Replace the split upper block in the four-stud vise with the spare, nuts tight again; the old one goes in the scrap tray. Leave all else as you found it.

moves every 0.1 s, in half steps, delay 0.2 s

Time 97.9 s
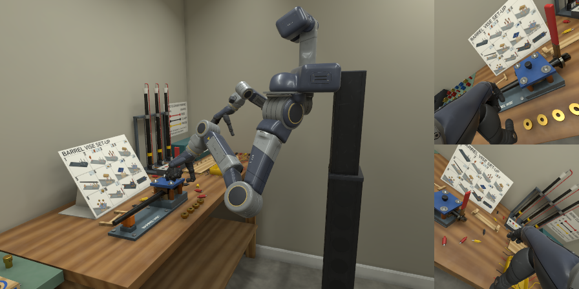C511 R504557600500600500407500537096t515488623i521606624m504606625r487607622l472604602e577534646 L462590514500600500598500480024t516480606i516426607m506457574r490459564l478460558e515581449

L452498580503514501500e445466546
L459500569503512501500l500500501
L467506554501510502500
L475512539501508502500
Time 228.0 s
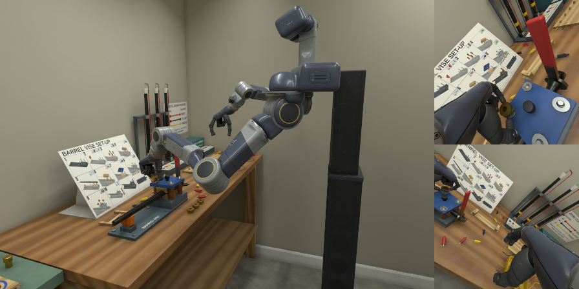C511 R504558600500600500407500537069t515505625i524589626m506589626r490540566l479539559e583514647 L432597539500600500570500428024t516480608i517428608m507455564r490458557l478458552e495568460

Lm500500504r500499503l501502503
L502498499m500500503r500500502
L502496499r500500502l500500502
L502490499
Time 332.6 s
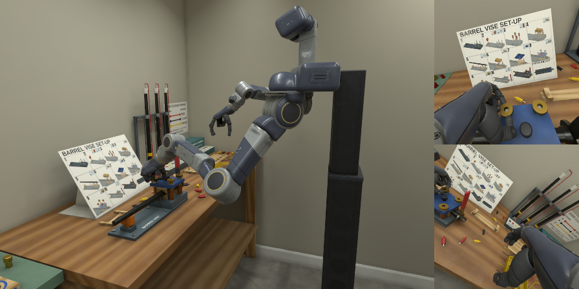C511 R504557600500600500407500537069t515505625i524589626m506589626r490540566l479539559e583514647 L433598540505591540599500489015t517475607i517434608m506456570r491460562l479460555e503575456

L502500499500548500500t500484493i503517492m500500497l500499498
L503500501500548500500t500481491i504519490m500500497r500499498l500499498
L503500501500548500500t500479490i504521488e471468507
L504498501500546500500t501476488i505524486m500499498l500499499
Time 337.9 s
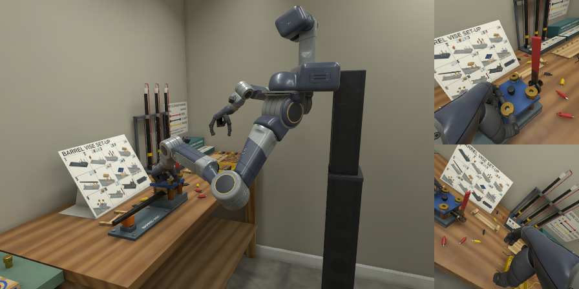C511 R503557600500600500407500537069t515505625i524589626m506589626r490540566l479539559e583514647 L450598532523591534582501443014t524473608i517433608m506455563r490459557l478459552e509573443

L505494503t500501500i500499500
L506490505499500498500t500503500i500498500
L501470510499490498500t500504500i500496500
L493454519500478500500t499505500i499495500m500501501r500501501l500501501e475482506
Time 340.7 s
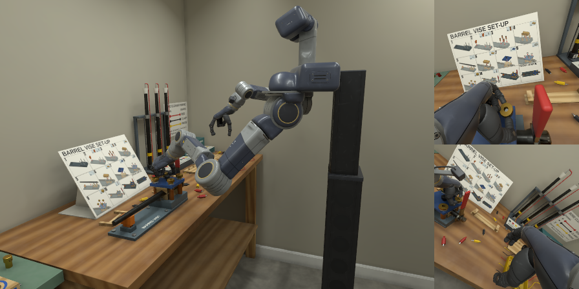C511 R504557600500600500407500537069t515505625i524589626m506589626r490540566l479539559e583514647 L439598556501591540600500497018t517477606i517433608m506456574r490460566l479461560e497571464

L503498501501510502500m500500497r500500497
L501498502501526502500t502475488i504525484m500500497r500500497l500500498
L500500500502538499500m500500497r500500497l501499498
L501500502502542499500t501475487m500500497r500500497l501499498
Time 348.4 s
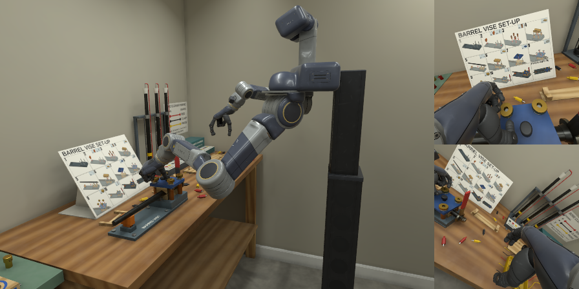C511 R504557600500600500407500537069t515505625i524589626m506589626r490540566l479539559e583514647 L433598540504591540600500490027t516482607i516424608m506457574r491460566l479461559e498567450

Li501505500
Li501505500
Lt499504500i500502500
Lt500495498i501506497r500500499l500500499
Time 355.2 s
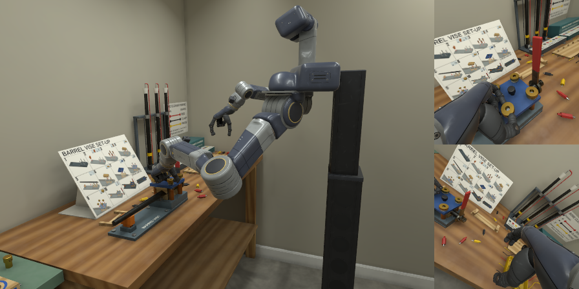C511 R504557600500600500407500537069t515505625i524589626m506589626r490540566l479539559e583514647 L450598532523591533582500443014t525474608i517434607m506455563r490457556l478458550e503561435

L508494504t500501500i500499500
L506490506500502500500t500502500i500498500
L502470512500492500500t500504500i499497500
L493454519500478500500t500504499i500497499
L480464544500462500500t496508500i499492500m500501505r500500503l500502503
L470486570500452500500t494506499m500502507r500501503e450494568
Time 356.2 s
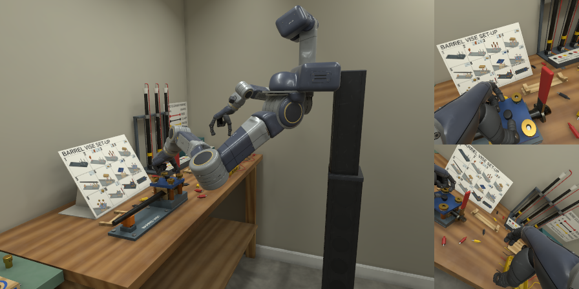C511 R504557600500600500407500537069t515505625i524589626m506589626r490540566l479539559e583514647 L444590547511591539596500474028t519483607i516424608m506457570r490459559l478460554e493558448

L494532514500482500500
L501528502500490500500t499500500m500500501r500500502
L501516497r500500502l501500502
Lr500500502
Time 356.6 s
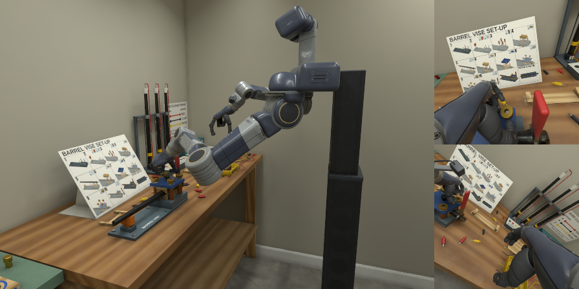C511 R504557600500600500407500537069t515505625i524589626m506589626r490540566l479539559e583514647 L439595557502591541600499496028t517483607i516424608m506456573r490459563l478461557e490561460

hold
Lr500501501l500500501
Ll500500501
Lt501495500i501505500
hold
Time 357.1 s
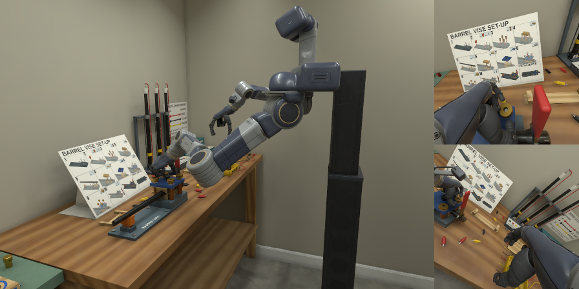C511 R504557600500600500407500537069t515505625i524589626m506589626r490540566l479539559e583514647 L439598557501591541600500497028t516482607i516424608m506456574r490460566l479461559e490562460

Li501505500
Li500505500
Lt500499499i500505500
Li500505500
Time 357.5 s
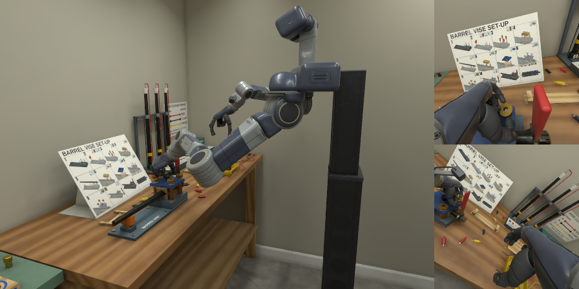C511 R504557600500600500407500537069t515505625i524589626m506589626r490540566l479539559e583514647 L439598557501591541600500497020t517478607i517429608m506456574r490460566l479461560e490562460

Lt500497500i500500499
Lt500496500i500499499
Lt501496500i500499500
Lt500495498i501508498m500500499l500500499
Lt501485494i503517492m500500497r500500497l500500497
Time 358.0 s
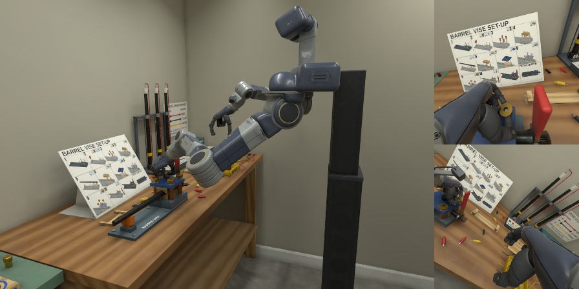C511 R504557600500600500407500537069t515505625i524589626m506589626r490540566l479539559e583514647 L439598557501591541600500497016t517475607i517431607m506456574r490460566l479461560e490562460

Lt502480491i504522488l501500497
L501500497500506500500t502483493i504518491m500500497r500500497
L502498499501522502500t501479491i503521489m500500497r500500497l501499497
L501498502501534502500t501477489i501522487m500500497e495482478
L501500502500540500500t500474487i501524485m500500497r500500497l500500498
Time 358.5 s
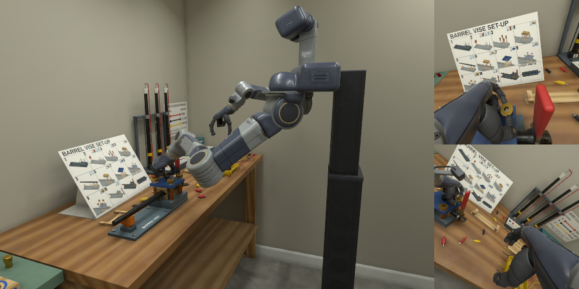C511 R504557600500600500407500537069t515505625i524589626m506589626r490540566l479539559e583514647 L439598556502591540600499496015t519474607i521434608m506456571r490460563l479461557e491562460

L503500501500542500500t500474486m500500497r500499497l500500498
L502500499500542500500m500500497l500500498
L502500499500544500500t499474485m500500497r500499498l500499498
L503500501500544500500
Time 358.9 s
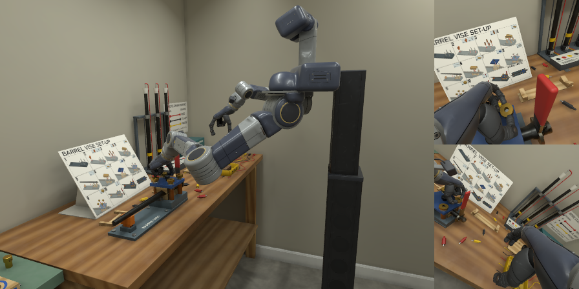C511 R504557600500600500407500537069t515505625i524589626m506589626r490540566l479539559e583514647 L439598556513591538595500468014t521474608i518434607m506456567r490460559l479460554e489558456

L503500501500536500500t498474484m500499498r500499498l500499499
L504498501501522502500
hold
Lr499499499l500499499
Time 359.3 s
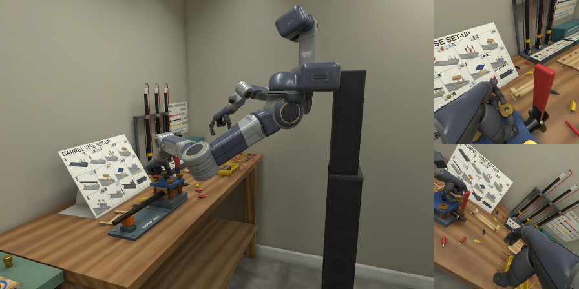C511 R504557600500600500407500537069t515505625i524589626m506589626r490540566l479539559e583514647 L439598556524591533581500442014t522474608i517434607m507456564r490459557l479459552e488555456

hold
hold
L504498501499502498500t497486493i502513494
L504496501t501500500i500501500r501500500
Lt500502500i500499500l500501501
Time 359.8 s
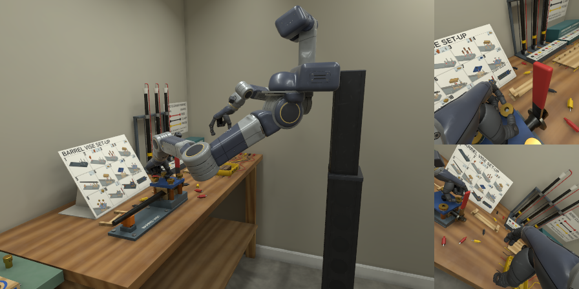C511 R504557600500600500407500537069t515505625i524589626m506589626r490540566l479539559e583514647 L439598556524591533580501440014t522474608i517434607m506455563r490458556l478458551e488555456

L506490500500500500500t500503500i500497500e496490499
L508472498496492501500t499504500i499496500e492480494
L515458493492482502500t498507500i499493500m500501503r499501502l501500501
L539468486487466504500t496507499i499493500m500501506r499501504l501502503e503502491
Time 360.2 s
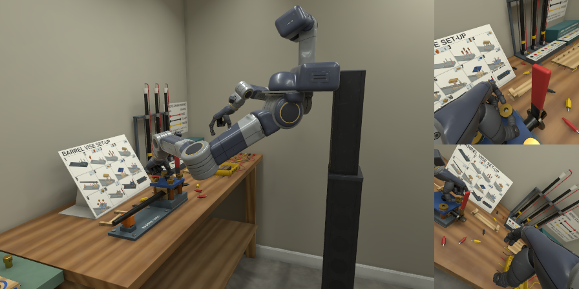C511 R504557600500600500407500537069t515505625i524589626m506589626r490540566l479539559e583514647 L440596557525591532580500440018t523476608i517432608m506455563r491458556l478459552e487554456

L560482477483452505500t495504498m500500506l501502505e511518495
L567494473482442508500m500500506r500501506l500501505e505516509
L566502475482442508500m500500505e498510526
L547516483485458507500t499500500r500500504e496512528
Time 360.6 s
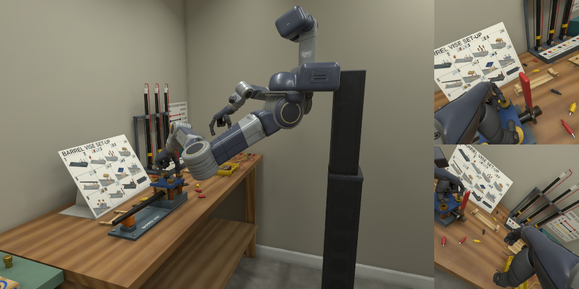C511 R504557600500600500407500537069t515505625i524589626m506589626r490540566l479539559e583514647 L447591554515595529592498460028t519483607i516425608m506456568r490459559l479461555e488554453

L526532490490476503500m500500502r500500502l501500502e502514520
L513534494496488499500r500500502
L505524496498494501500
L504514499498498501500r500500501
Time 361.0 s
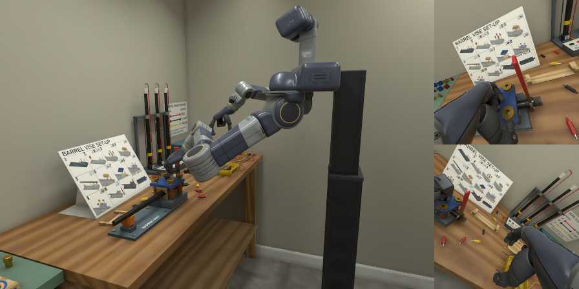C511 R504557600500600500407500537069t515505625i524589626m506589626r490540566l479539559e583514647 L456594549502598522600500491028t517483607i516424608m506456573r490460564l478461558e488557457

hold
hold
hold
Lt500495500i500505500
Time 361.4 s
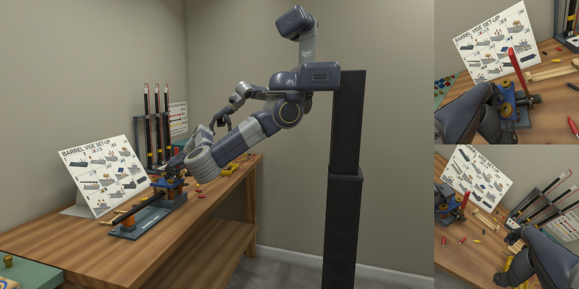C511 R504557600500600500407500537069t515505625i524589626m506589626r490540566l479539559e583514647 L457598549501598521600500494028t516483607i516424608m506456574r490460566l479461559e489558458

hold
Li501505500
L501498497t501498500i501505500
Lt501498500i501505500
Li500505500
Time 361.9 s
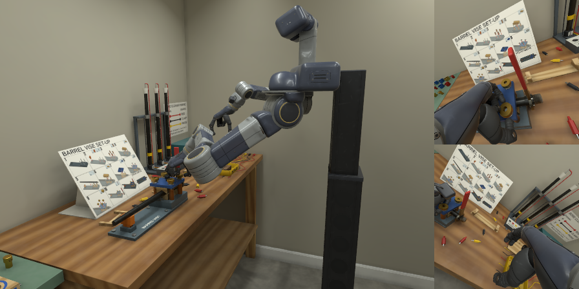C511 R504557600500600500407500537069t515505625i524589626m506589626r490540566l479539559e583514647 L457598549501598521600500494021t516478607i517429608m506456574r490460566l479461559e489558458

Lt500500499i500502499
Lt500492497i501509496m500500498r500500498l500500499
Lt501482493i503517490m500500497r500500497l500500497
Lt502476490i505522486m500500497
L502498499500508500500m500500497r500500497l501500497
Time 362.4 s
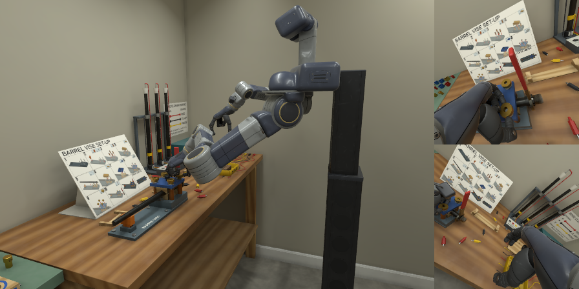C511 R504557600500600500407500537069t515505625i524589626m506589626r490540566l479539559e583514647 L457598549501598521600500494016t517476606i517433607m506456573r490460566l479461559e489558458

L501498497500524500500t503475488i505525485m500500497r500500497
L499500498501536502500m500500497l501499498
L500500500501540502500t502476489i505524486m500500497r500500497l500500498e501484468
L500500500500542500500t501480491i504521488m500500497l500500498
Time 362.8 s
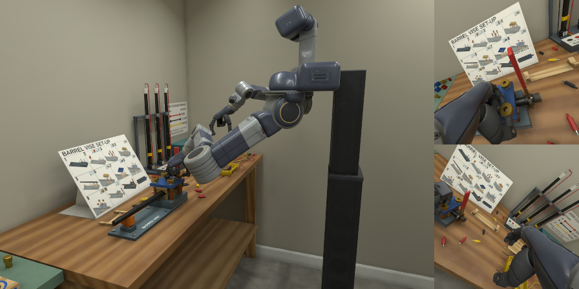C511 R504557600500600500407500537069t515505625i524589626m506589626r490540566l479539559e583514647 L457598549503598520599499489015t517474606i517433607m507456570r490460562l479461556e489558456

L500500500500542500500t500479490i504522487m500500497r500499497l500500498
L503500501500542500500t500476488i505524485m500500497l500499498
L503500501500540500500t500478489i505522487r500499498
L503500501501532502500t499481491i504520489m500499498r500499498l500499499e496482489
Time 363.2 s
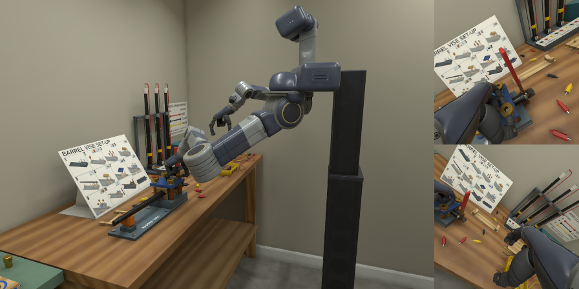C511 R504557600500600500407500537069t515505625i524589626m506589626r490540566l479539559e583514647 L457598549509598518590500456015t520474607i517434608m507456565r490460559l479460553e489554450

L502500499503518501500t499479489i505522487l500499499
Lt498476487i505524485r499499499
Lt498475486i505525484r499498499
hold
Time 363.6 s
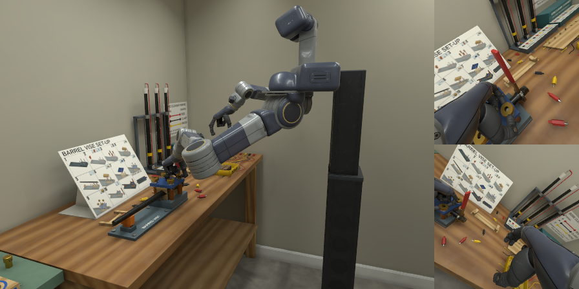C511 R504557600500600500407500537069t515505625i524589626m506589626r490540566l479539559e583514647 L456598549513598516577500437015t521474607i517434608m507455563r490458556l478459551e489551447

L504498501t498485494i503515493r500499500
Lt500499499i500502499r500501500
L505496503t500502500i500499500
Lt500504500i500498500r500501500
L499484498500496500500t500505501i500497500
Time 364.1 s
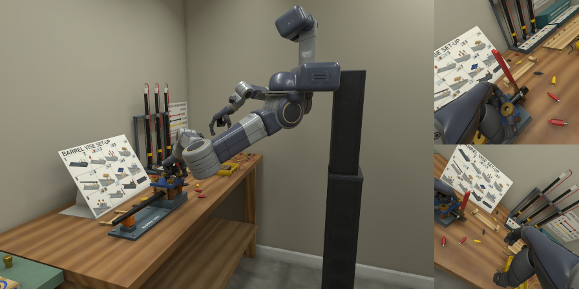C511 R504557600500600500407500537069t515505625i524589626m506589626r490540566l479539559e583514647 L457597549513598517577500436015t521474607i517433608m507455562r490458556l478458551e489551447

L491462492504486499500t499507500i499493499m500501502r500501502l500501501
L472456484510472497500t497505499i499492499m500501506r500501504l500501504
L441474472515458493500t496503499r500501507l500501503e506504492
L422492464517450493500m500500506l501501505e508512493
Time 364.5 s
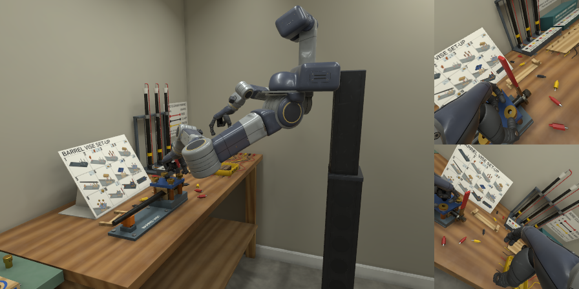C511 R504557600500600500407500537069t515505625i524589626m506589626r490540566l479539559e583514647 L456594549513597518580501440023t521480608i517429608m507455563r490458556l478459551e489550446

L418498461517450493500m500500506r500500504e510518499
L431508467513456496500t499500500r500500502l500500503e509520503
L452524475510466497500i500501500m500500503r500500502l500500502
L475534487508478498500r500500502
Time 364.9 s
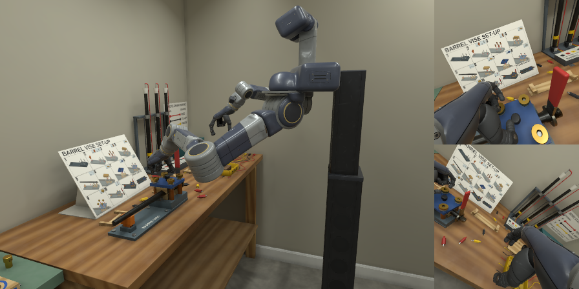C511 R504557600500600500407500537069t515505625i524589626m506589626r490540566l479539559e583514647 L438590542508593535597501475028t517482607i516423607m507456572r490460564l478460557e491553445

L490532495504488501500
L499522498503494501500l501500501
L504510499
hold
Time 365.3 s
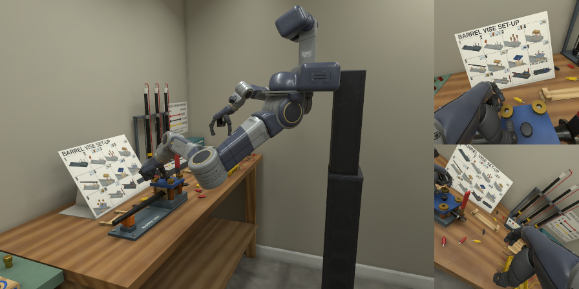C511 R504557600500600500407500537069t515505625i524589626m506589626r490540566l479539559e583514647 L433597540504591540599500489028t516482607i516424607m507456574r490460566l478460559e493558446

Ll500501501
hold
Lt500495500i500505501
hold
Li500505500
Li501506500
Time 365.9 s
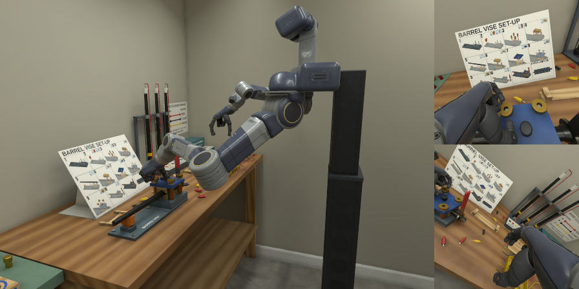C511 R504557600500600500407500537069t515505625i524589626m506589626r490540566l479539559e583514647 L433598540504591541600500490026t516481607i516425608m507456574r490460566l479461560e494559446

Li501506500
Lt501499500i501505500
Lt500499499i500502498l500500499
Lt501491497i502509495m500500498r500500498l500499498
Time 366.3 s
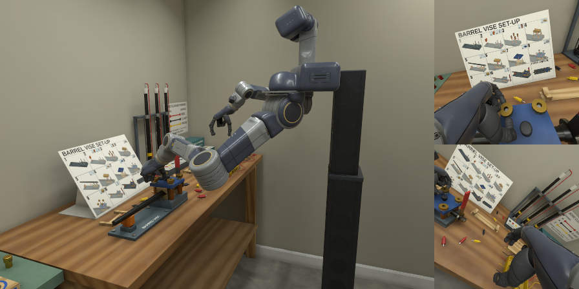C511 R504557600500600500407500537069t515505625i524589626m506589626r490540566l479539559e583514647 L433598540504591541600500490018t516477607i517433608m507456574r490460566l479461560e494559446

Lt501482493i503517490m500500497r500500497l501500497
Lt503476490i505523486m500500497r500500497l501499497
L502498499500508500500t502480492i504520489m500500497r500500497
L502498499500524500500t502483493i504519490m500500497r500500497l501499498
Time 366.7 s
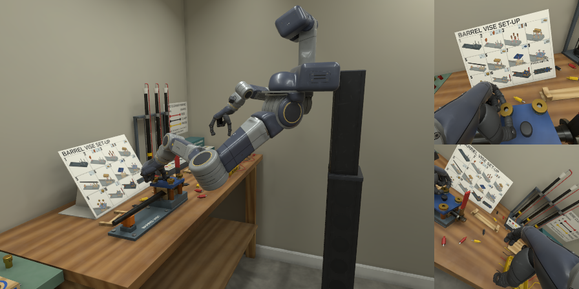C511 R504557600500600500407500537069t515505625i524589626m506589626r490540566l479539559e583514647 L433598540504591541599500490015t517475606i517433607m507456572r490460564l479461558e494559446

L503498501500536500500t501485494i503517492m500500497r500500497l500500498
L501498504500540500500t499485493m500500497r500500497l500500498e487472493
L503498503500542500500t498482491i501519490m500500497l500500498
L503498501501542502500t499479489i504520489m500500497r500499497l500499498
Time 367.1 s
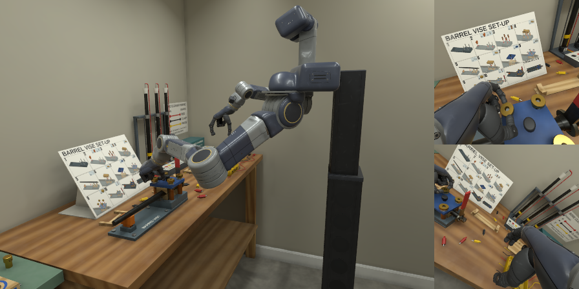C511 R503557600500600500407500537069t515505625i524589626m506589626r490540566l479539559e583514647 L433598539512591539596499471014t520474607i519434607m507456568r490460560l479460555e493557444

L503498503501542502500t498477487i505522487m500500497l500499498
L505498503500544500500t496475485i505524485m500499498l500499498
L505498503500536500500m500499498r500499499
L507496502500520500500l500499499
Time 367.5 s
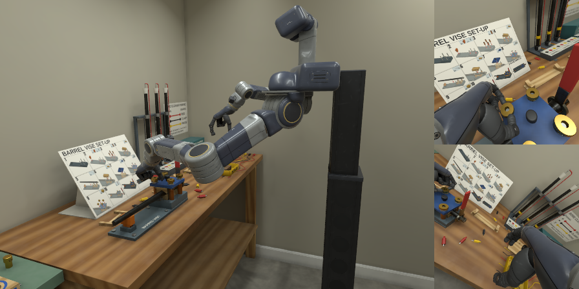C511 R504557600500600500407500537069t515505625i524589626m506589626r490540566l479539559e583514647 L432598539523591534583500444014t524474608i517434607m507456564r490459557l478459552e491553445

Lr499499499
hold
hold
Lt495475485i505524486r500499500
Lt497488495i503513495
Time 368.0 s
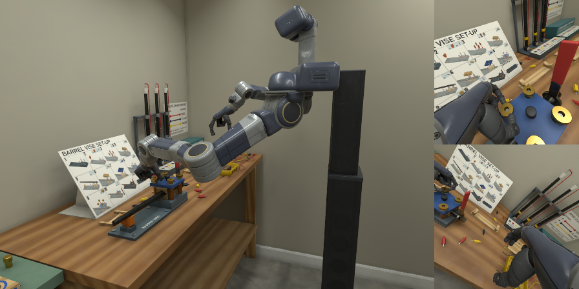C511 R504557600500600500407500537069t515505625i524589626m506589626r490540566l479539559e583514647 L433598540526592531576500435014t524473608i517434607m507455562r490458556l478458551e490553447

L504494499t500501500i500501500r500501500
L504494499t500502500i500499500r500501500
L503490497t500503500i499497500
L509472495500490500500t499504499i499496499
L517456493500476500500t497508500i499492499m500501503r500501502l500501502
L535468485499460498500t495507500m500501506r500501504e522506464
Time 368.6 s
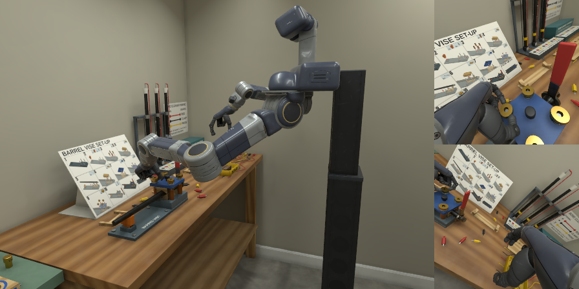C511 R504557600500600500407500537069t515505625i524589626m506589626r490540566l479539559e583514647 L433597540527591531575500434017t524475608i517432608m507455562r490458556l478458551e490553447

L554486479499446498500t494504499l501502506e544546472
L564496478500436500500m500500506r500501506l501501503e552566484
L564500478501434502500t497500499m500500506l501502504
L551514482501446502500r500500504l501501503
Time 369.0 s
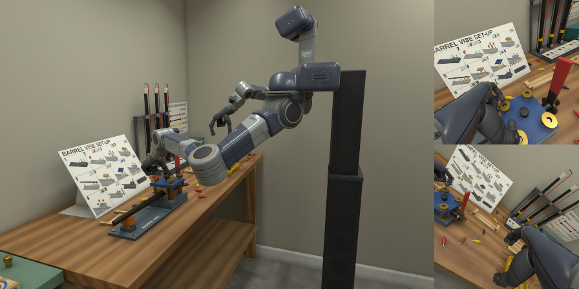C511 R504557600500600500407500537069t515505625i524589626m506589626r490540566l479539559e583514647 L440591537518591536591499458028t519483608i516424607m507456568r490459560l478459554e495556440

L532530488500464500500r500500502
L517534493499480498500m500500501r500500502l500500502
L508528498497492499500
L504516499
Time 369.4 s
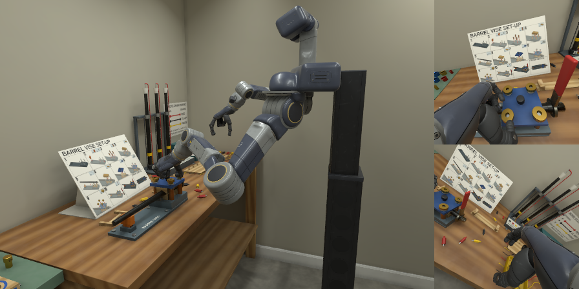C511 R504557600500600500407500537069t515505625i524589626m506589626r490540566l479539559e583514647 L450594533501591541600500497028t516483607i516424607m507456573r490460565l479461558e505568440

L502506499500500500500e498496501
hold
hold
Lt500498500i500502501
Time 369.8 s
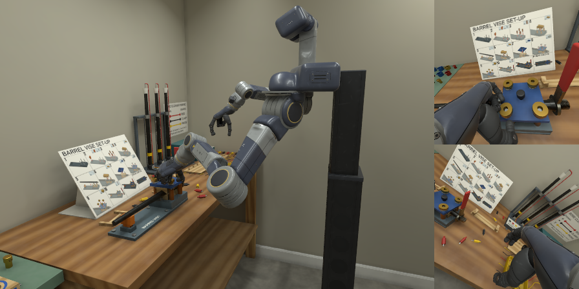C511 R504557600500600500407500537069t515505625i524589626m506589626r490540566l479539559e583514647 L450598533500591541600500500028t516483607i516424607m507456574r490460566l479461559e507570441

Lt500494500i500505501
hold
Li501505500
Li501505500
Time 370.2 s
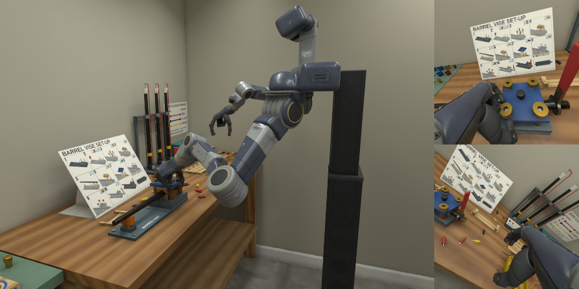C511 R504557600500600500407500537069t515505625i524589626m506589626r490540566l479539559e583514647 L450598533500591541600500500023t516479607i516427608m507456574r490460566l479461559e506570441

Li501505500
Lt500504500i500505500
Lt500500499i500502499
Lt501491497i501509496m500500498r500499498l500500499
Lt502481493i503517490m500500497r500500497l501500497
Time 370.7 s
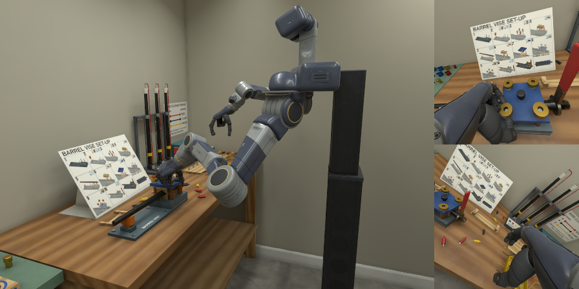C511 R504557600500600500407500537069t515505625i524589626m506589626r490540566l479539559e583514647 L450598533500591541600500500019t516479607i517433608m507456574r490460566l479461559e506570441

Lt503475489i505523485m500500497r500500497
Lt502479491i504521487m500500497r500500497l501499497
Li504521488m500500497r500500497l501499497
L503498501500512500500t502477490i504524486m500500497r500500497
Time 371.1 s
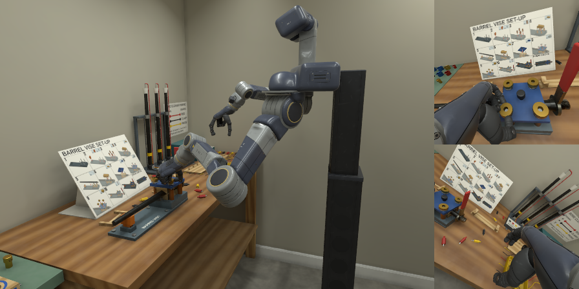C511 R504557600500600500407500537069t515505625i524589626m506589626r490540566l479539559e583514647 L450598533500591541600500500015t517474606i517433608m507456571r490460563l479461557e506569441

L501498502500528500500t501475487i503526483m500500497r500500497l500500498
L501498502501536502500m500500497r500499497l500500498
L503500501501536502500t500478488i504523486m500500497l500500498
L503500501500536500500t498480489i504521488m500500497r500499498l500499498e485466479
